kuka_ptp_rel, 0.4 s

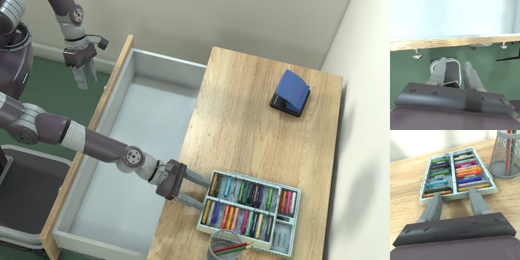R joints -2 45 65 3 100 -3 81, 779 -170 212, 92 -1 -39, -1 -100 0, 60. L joints 0 6 10 144 79 20 92, 340 114 204, 26 -33 -91, -25 -93 27, 40. Torso joints 693. Camera 825 -794 1490, -8 54 -84, 97 24 7

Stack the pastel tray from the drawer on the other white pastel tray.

R: PTP_REL {A1 -0.03, A2 13.54, A3 -14.02, A4 -1.51, A5 -40.63, A6 -0.80, A7 40.60}
L: PTP_REL {A1 0.44, A2 -2.39, A3 26.63, A4 -13.78, A5 27.65, A6 1.52, A7 -30.08}
SET_torso({t1 -0.8})
